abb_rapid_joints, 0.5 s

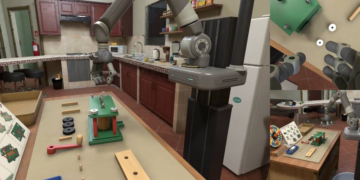R joints 18 24 -20 114 -2 52 3, 456 -275 207, 0 1 -100, 48 -88 -1, 38, tips 0 -32 176, 30 30 178, 0 30 178, -30 30 178. Torso joints 853. Base. Camera 754 646 412, -46 -85 -26, -88 47 0
MoveAbsJ [17.8,23.7,-20.0,114.0,-2.0,51.8,3.2], vmax, fine, tool0;
g_MoveTo 38.2;
Set_thumb [0.0,-31.7,175.7];
Set_index [30.3,29.7,177.7];
Set_middle [0.0,29.7,177.8];
Set_ring [-30.3,29.7,177.5];
Set_torso [853.4];
Set_base [0.0,0.0,0.0];

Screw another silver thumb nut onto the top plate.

MoveAbsJ [22.4,36.6,-18.5,113.0,9.7,38.9,7.9], vmax, fine, tool0;
g_MoveTo 37.8;
Set_thumb [0.0,-32.2,175.6];
Set_index [30.3,29.4,177.7];
Set_middle [0.0,29.4,177.8];
Set_ring [-30.3,29.5,177.6];
Set_base [-0.1,0.0,0.0];
